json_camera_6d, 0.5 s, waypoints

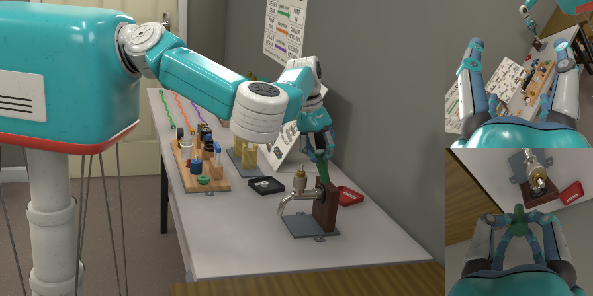R 240 17 1223, 25 90 37, 81 -40 43, 24, tips 0 -18 122, 19 0 122, 0 19 122, -18 0 122. L -485 -361 1603, 89 26 -37, -44 34 -83, 126, tips 0 73 123, 73 0 123, 0 -73 123, -73 0 123. Base. Camera 1561, 5 -93 -36
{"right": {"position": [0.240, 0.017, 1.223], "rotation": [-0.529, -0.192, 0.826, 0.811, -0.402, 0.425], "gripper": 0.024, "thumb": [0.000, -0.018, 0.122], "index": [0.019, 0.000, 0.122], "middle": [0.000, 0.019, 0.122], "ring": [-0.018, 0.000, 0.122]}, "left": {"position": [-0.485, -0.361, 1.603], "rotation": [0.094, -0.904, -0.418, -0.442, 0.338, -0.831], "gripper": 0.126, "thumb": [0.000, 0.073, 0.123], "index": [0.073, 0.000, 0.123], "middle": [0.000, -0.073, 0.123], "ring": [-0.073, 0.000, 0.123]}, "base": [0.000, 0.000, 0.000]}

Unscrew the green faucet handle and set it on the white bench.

{"right": {"position": [0.275, 0.138, 1.204], "rotation": [-0.084, -0.365, 0.927, 0.991, -0.129, 0.039], "gripper": 0.009, "thumb": [0.000, 0.002, 0.111], "index": [-0.010, -0.001, 0.104], "middle": [0.001, -0.009, 0.104], "ring": [0.011, -0.001, 0.103]}, "left": {"position": [-0.484, -0.360, 1.604], "rotation": [0.095, -0.904, -0.418, -0.442, 0.338, -0.831], "gripper": 0.126, "thumb": [0.000, 0.073, 0.123], "index": [0.073, 0.000, 0.123], "middle": [0.000, -0.073, 0.123], "ring": [-0.073, 0.000, 0.123]}, "base": [0.000, 0.000, 0.000]}
